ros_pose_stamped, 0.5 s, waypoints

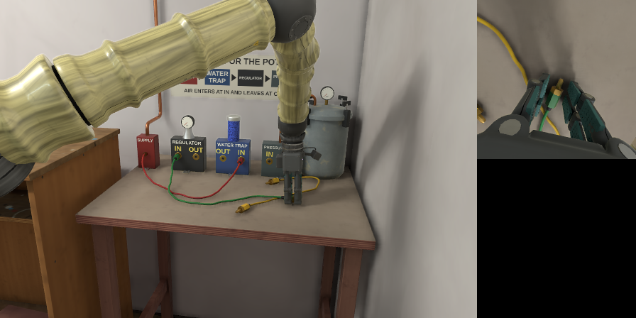R 817 -497 22, 2 -7 -100, -98 -20 -1, 36. Base. Camera -255 -746 487, 88 36 -31, 38 -93 2
pose: {position: {x: 0.8173, y: -0.4972, z: 0.0218}, orientation: {x: 0.773, y: -0.633, z: 0.029, w: 0.020}}
gripper: {position: 0.0359}
base: {forward: 0.0000, left: 0.0000, turn_left: 0.000}

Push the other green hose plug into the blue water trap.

pose: {position: {x: 0.8176, y: -0.4978, z: 0.0221}, orientation: {x: 0.773, y: -0.633, z: 0.029, w: 0.020}}
gripper: {position: 0.0000}
base: {forward: 0.0001, left: 0.0000, turn_left: 0.000}
